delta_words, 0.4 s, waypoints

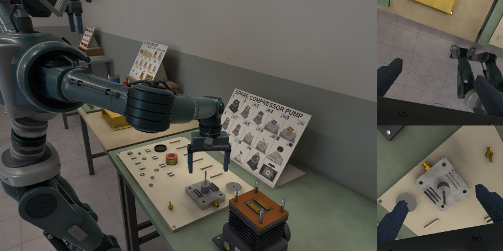R 64 473 738, -1 100 -1, -99 -1 -11, 104. L -516 93 1309, 0 100 0, 60 0 -80, 110. Base. Camera 605, 0 40 92, 100 0 0

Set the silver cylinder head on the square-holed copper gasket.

R left 12 down 37 away 24 tipaway 1 cw 5 L right 0 B500500500
